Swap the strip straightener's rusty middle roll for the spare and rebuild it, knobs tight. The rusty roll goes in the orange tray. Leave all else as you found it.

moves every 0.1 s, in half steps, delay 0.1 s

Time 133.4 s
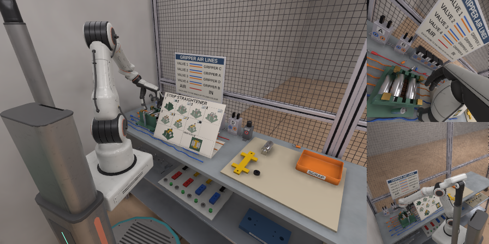C527 R443617542506598483590503544064t521523677i533611678m509606678r486557594l470555585e420506442

Rt500509500i500494500m500495500
Rt500503500i500494500
Rt500504500i500496500
Rt500502499i500496499m500498499r500500499l500500499
Rt500509498i500494499m500495499r500500496l500501497
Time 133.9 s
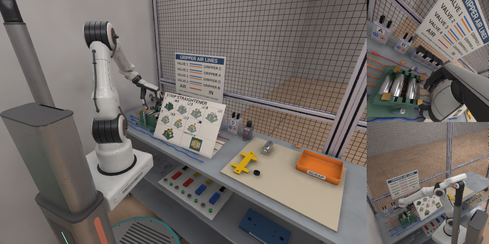C527 R443617542506598483590503544046t521532677i533600678m509600678r486557594l470555585e420506442

Rt500501500i501500500m500499500r500500499l500500501
Ri500501500m500501500r500500501l500500501
Rm500503501
hold
hold
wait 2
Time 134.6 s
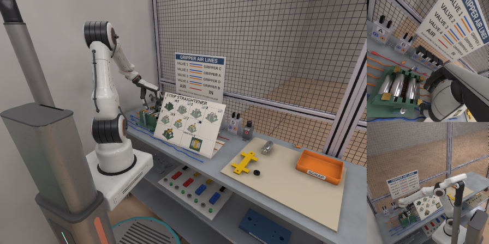C527 R443617542506598483590503544044t521534677i533599678m509600678r486557594l470556585e420506442

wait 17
R502498501502512501500t500502500i500498501m500497500
R505498504503522503500t500505499i500499500m500497499
R505500507503530503500t501515497i500494499m500493498r500500497l501500497
R506500508505536504500t500501500i500499500m500499500r499500500l501500500
R506500508505538504500t500497501r500500501
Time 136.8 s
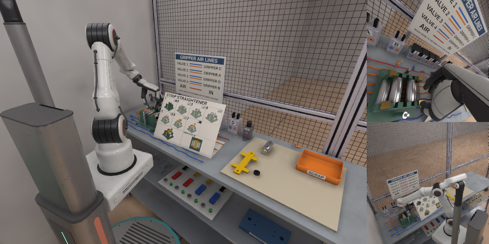C527 R443617544501599484596504527031t522543675i533595677m509595677r486557592l470556583e419507446

R506500508506536502500r500500502l500500502
R506500508506536502500
R505498507504538501500
R505500507504538501500t500499500
R505500507506536502500
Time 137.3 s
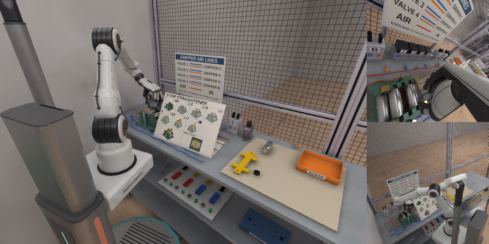C527 R444617547494599491599505491038t521537677i533597678m509596678r486557594l470556585e420511455

R506500505506536502500
R506500505504536501500
R505500507506536500500
R505500507506536500500
R503498505506536500500
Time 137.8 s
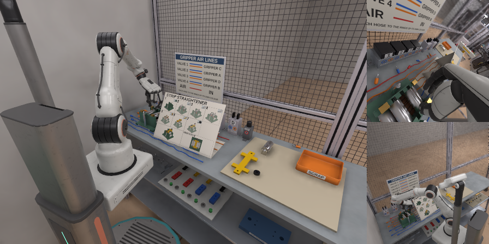C527 R445618550491600500590508457039t521536677i533597678m509596678r486557594l470556585e421515462

R503498505506534500500
R503500505506528500500
R503500503504522501500
R501498498502512501500
hold
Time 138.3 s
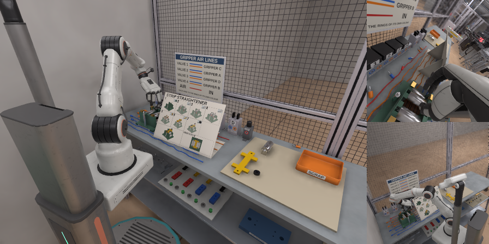C527 R446618552492600506575510435039t521536677i533597678m509596678r486557594l470556585e422519468

hold
hold
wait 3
R503520497
R503542500
R504554501
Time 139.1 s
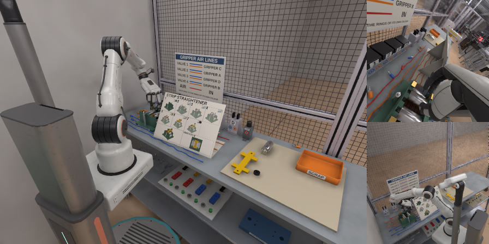C527 R446621552492600506575510435039t521536677i533597678m509596678r486557594l470556585e422519468

R503554500
R503546497
R503538497
R503530497
R501526496
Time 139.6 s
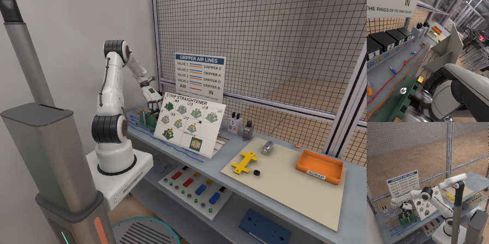C527 R446635553492600506575510435039t521536677i533597678m509596678r486557594l470556585e422523473

R500514497
hold
hold
Rt500499500i500498500m500499500
Ri500494500m500495500
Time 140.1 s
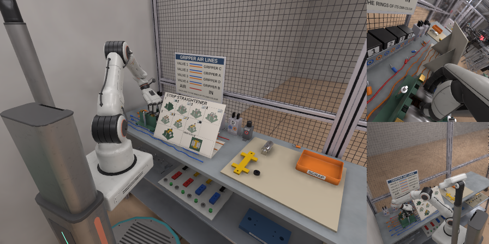C527 R446637553492599506575510435037t521538676i533597678m509596678r486557594l470556585e422524474

hold
Rt500502499i500498499m500499499
Rt502521495i499491497m500492496r500500497l500500497
Rt504538487i498483494m499484493r500500496l501500496
Rt505546482i497477492m499479491r500500496
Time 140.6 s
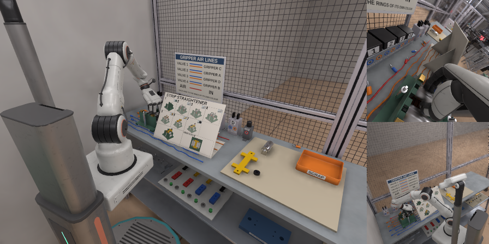C527 R446638553492600506575510435033t522540676i534594678m509594677r486557592l470556583e422524474

Rr500500496l501501496
Ri497476492m499478491r500500496l501501496
Rr500500496
Rr500501496l500501497
Rr500501496l500501497
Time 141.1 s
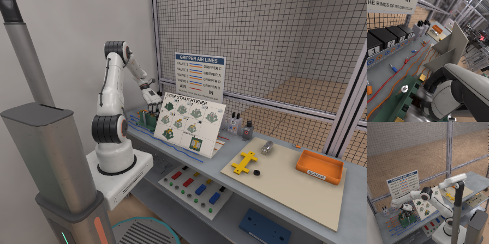C527 R446638553492600506575510435031t522542676i534593678m509594677r486557586l470557578e422524474

R503480497
R503454497r499501496l500501497
R501430498
R501416498
R495412488500502500500r500502499l500501499
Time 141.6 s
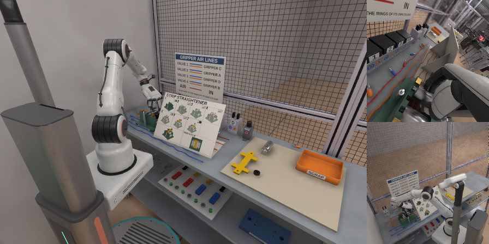C527 R446628553492599506575510435031t522542676i534593678m509594678r486558581l469558573e422522471

R485410471500508500500
R478412452501512498500
R478416433498514499500r499502499
R489426419497516500500
R505438412499514502500
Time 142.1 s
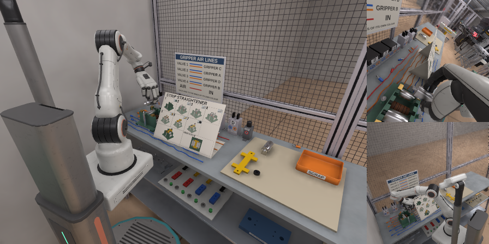C527 R442605541493599508569510428031t522542676i534593678m509594678r486560580l469559573e421513458

R524452405500510500500
R543466402497508500500
R556482405
R566496409
R572506414
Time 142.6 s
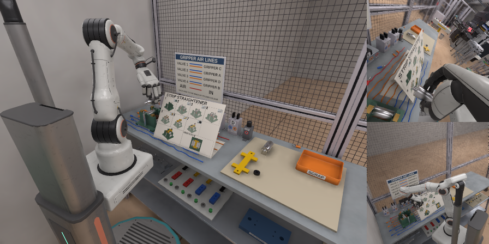C527 R451597516493599509563512424031t522542676i534593678m509594678r485561580l469559573e423503435

R575512420497498497500
R578516425497496497500
R580520426497496497500
R581522428497496497500
R583524429497496497500
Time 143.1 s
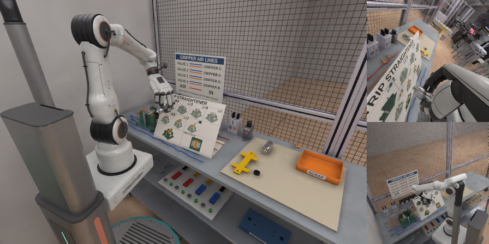C527 R472603496492599508566511426031t522542676i534593678m509594678r485561580l469559573e424501419

R582524430500496497500
R582524430500494497500
R582522430498494496500
R583522432498496496500
R583522432498496496500
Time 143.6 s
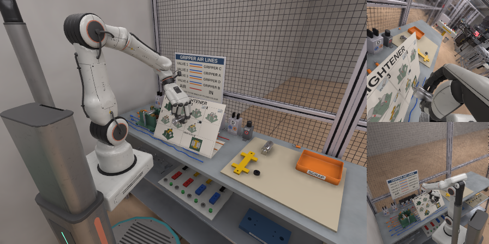C527 R494611477491599508570512429031t522542676i534593678m509594678r485561580l469559573e421501413

R583520432498496496500
R580520432
R582520430498498496500
R584518430498496496500
R583516432498496496500
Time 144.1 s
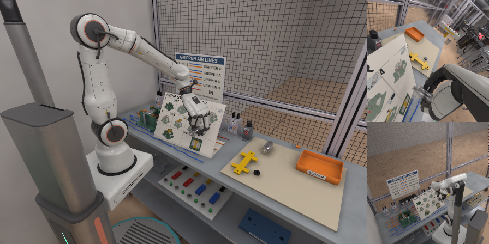C527 R517618458491599508572512432031t522542676i534593678m509594678r485561580l469559573e423501415

R582514433
R583514432498498496500
R585512433
R586512432
R587510433
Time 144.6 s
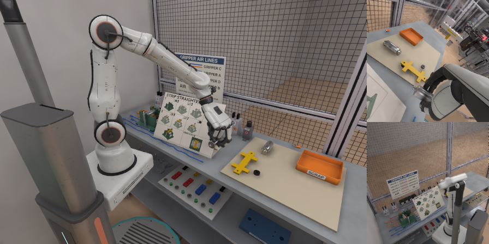C527 R540623440490599508574512434031t522542676i534593678m509594678r485561580l469559573e434502420

R588510436498498496500
R589512440
R591512441
R594512447
R596512451498498496500
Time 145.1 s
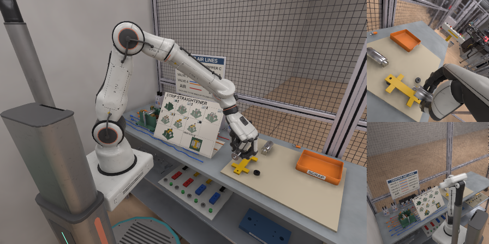C527 R564628423490599507575512435031t522542676i534593678m509594678r485561580l469559573e453507420

R597512455
R599512456500498494500
R599514459
R599514462498498496500
R603514467
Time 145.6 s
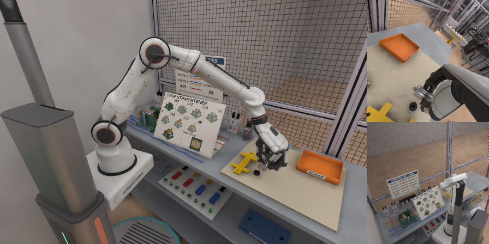C527 R591633411490599507576512436031t522542676i534593678m509594678r485561580l469559573e474518418

R606514470500498494500
R603516470500498494500t506544482
R600518470500498494500
R579530479
R549544489
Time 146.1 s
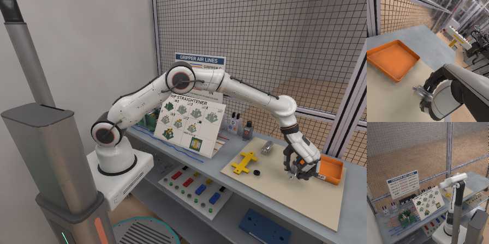C527 R619639403490599507578512438031t522542676i534594678m509594678r485561580l469559573e495539415

R522546496
R506536500
R498520499
hold
hold
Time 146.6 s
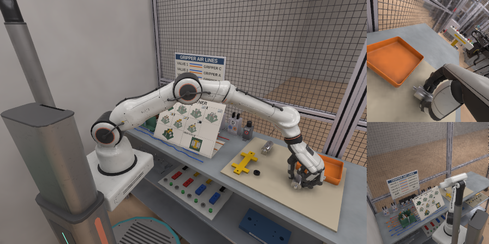C527 R623649403492599506578510438031t522541676i534593678m509594678r485561580l469559573e501549415

R497506500t505540485i496478493m499480492
Rt502519495i498490497m499491497
Rt500499500i501500500m500500501
Ri501501500m500501500
Rt500499500i501502500m500502500
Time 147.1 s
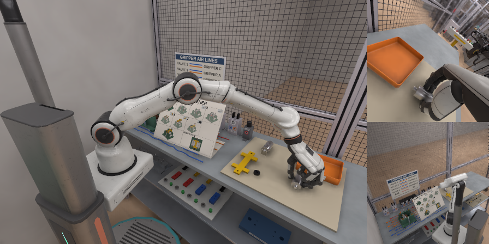C527 R623649403492600506578510438034t522539676i534594678m509594678r485561580l469559573e501549415

Rt500499499i500503500m500503499
Rt500498500i500505500m500504500
Rt500492500i499509500m500507500r501497504l501497504
Ri499511500m500504500r501495506l500498504
Rt500495500i499510500m500503500r500498509l501497508
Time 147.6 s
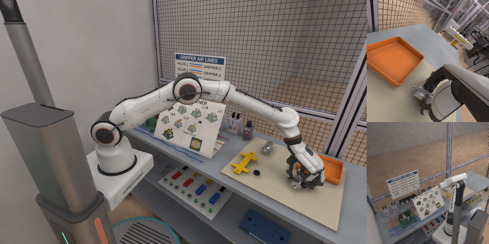C527 R623650403493600506578510438044t522534676i534599677m509600678r486559582l469558575e501549415

Ri500507501r500499505l501499504
Rr500500503
Rr500500503l501500502
Rr500500503
Rr500500503l500500502
R497502500m500499500r500500503l500500503
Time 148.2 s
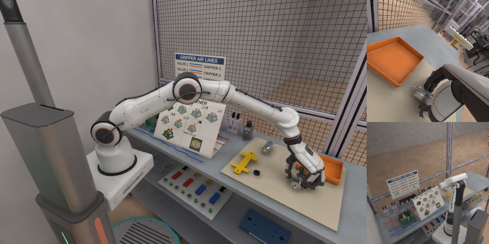C527 R623649403493600506578510438051t522531676i533604678m509602678r486557590l470556581e501549415

R498482499t500503500i500497500m500496500
R501454496
R492430501t500503500i500495500m500496500
R472426510t499503500i500496500
R446440525i500496500
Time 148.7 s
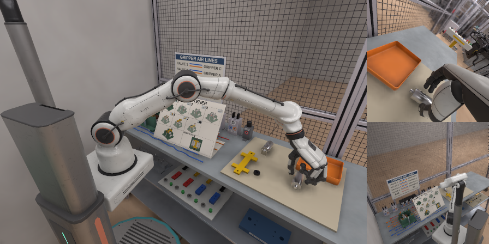C527 R623641402493600507578510438045t522534676i533602678m509598678r486557593l470556584e499545415

R420454537t500499500i501500500
R408464545t501511498i500494499m500493498r500500498l501500499
R406468548t500501500i500498500m500500501r500500501l501500500
R408472548t501512498i499494499m499495499r500500499l500500499
R406472551t499495501i500501500m500504501r500500501l500499500
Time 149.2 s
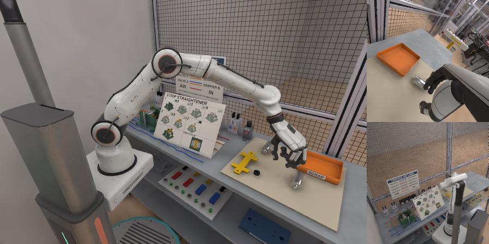C527 R603629413494600506578509438032t522541675i533596677m509593677r486557593l470556584e482524419

R406472553l500500501
R409474553t499493502i501502501
R410478557499502504500
R412480559
R411480563
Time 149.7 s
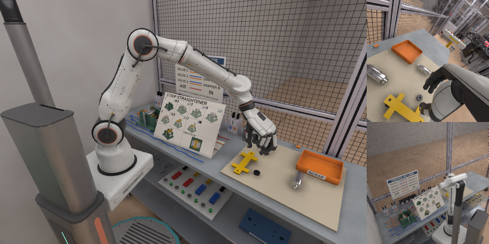C527 R579622427494600506577508437039t521536677i534597678m509597678r486557594l470556585e462511422

R411482563
R412484564502500504500
R415486567
R417488568
R417490568500502503500
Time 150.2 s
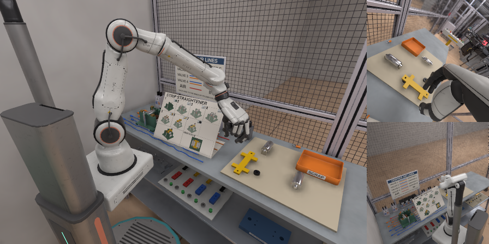C527 R555617445494600506577509437039t521536677i534597678m509597678r486557594l470556585e444504423

R417492568
R415492567
R415490567
R415488567502502504500
R415488564
